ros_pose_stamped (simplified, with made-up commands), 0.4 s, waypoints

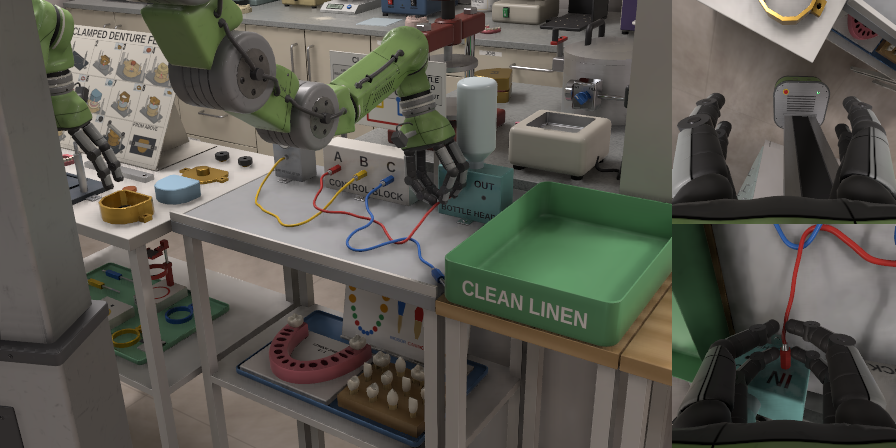R 530 -460 907, -16 -27 -95, 36 88 -31, 5, tips 18 -12 145, 18 9 144, -18 15 145, -18 -13 145. L 360 147 987, 0 0 -100, 0 -100 0, 126, tips 18 74 147, 18 -74 147, -18 -74 147, -18 74 147. Base. Camera -804 -604 1459, 88 22 -41, 22 -97 -5
right_pose: {position: {x: 0.5295, y: -0.4601, z: 0.9075}, orientation: {x: -0.194, y: -0.968, z: 0.149, w: 0.053}}
right_gripper: {position: 0.0053}
right_thumb: {thumb_x: 0.0182, thumb_y: -0.0120, thumb_z: 0.1450}
right_index: {index_x: 0.0184, index_y: 0.0093, index_z: 0.1441}
right_middle: {middle_x: -0.0184, middle_y: 0.0150, middle_z: 0.1453}
right_ring: {ring_x: -0.0184, ring_y: -0.0131, ring_z: 0.1447}
left_pose: {position: {x: 0.3596, y: 0.1473, z: 0.9870}, orientation: {x: -1.000, y: 0.000, z: 0.001, w: 0.000}}
left_gripper: {position: 0.1261}
left_thumb: {thumb_x: 0.0184, thumb_y: 0.0740, thumb_z: 0.1466}
left_index: {index_x: 0.0184, index_y: -0.0741, index_z: 0.1465}
left_middle: {middle_x: -0.0184, middle_y: -0.0741, middle_z: 0.1465}
left_ring: {ring_x: -0.0184, ring_y: 0.0741, ring_z: 0.1465}
base: {forward: 0.0000, left: 0.0000, turn_left: 0.000}

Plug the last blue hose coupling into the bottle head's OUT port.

right_pose: {position: {x: 0.4976, y: -0.4572, z: 0.9412}, orientation: {x: -0.269, y: -0.952, z: 0.136, w: 0.061}}
right_gripper: {position: 0.0359}
right_thumb: {thumb_x: 0.0182, thumb_y: -0.0260, thumb_z: 0.1470}
right_index: {index_x: 0.0184, index_y: 0.0255, index_z: 0.1466}
right_middle: {middle_x: -0.0184, middle_y: 0.0256, middle_z: 0.1467}
right_ring: {ring_x: -0.0184, ring_y: -0.0256, ring_z: 0.1468}
left_pose: {position: {x: 0.3597, y: 0.1470, z: 0.9870}, orientation: {x: -1.000, y: 0.000, z: 0.001, w: 0.000}}
base: {forward: 0.0002, left: -0.0001, turn_left: 0.000}
